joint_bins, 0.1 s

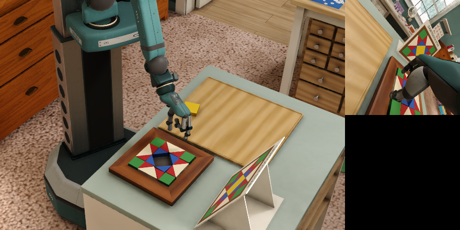R joints -1 36 120 -22 -15, 607 18 78, 17 -15 -97, 97 22 13, 41, tips 15 8 124, 15 83 125, 6 44 73. Torso joints 644. Base. Camera 1789 -756 1352, -64 41 -65, 51 86 4

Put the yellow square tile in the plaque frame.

118 123 139 124 119 110 128 126 128 128 130 128 128 128 129 128 128 128 128
